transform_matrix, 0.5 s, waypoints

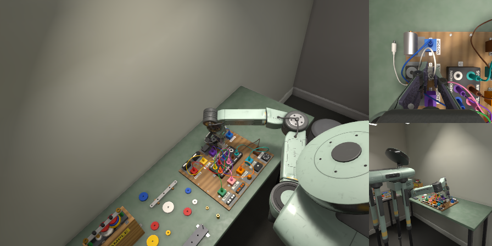R 685 -209 69, 0 -31 -95, -100 1 0, 11. Base. Camera 157 437 1129, 53 -42 -73, -72 -68 -14
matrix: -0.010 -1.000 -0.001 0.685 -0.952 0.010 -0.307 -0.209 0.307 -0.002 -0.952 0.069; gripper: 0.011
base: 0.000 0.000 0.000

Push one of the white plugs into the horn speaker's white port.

matrix: -0.011 -1.000 0.001 0.685 -0.954 0.010 -0.299 -0.209 0.299 -0.004 -0.954 0.067; gripper: 0.026
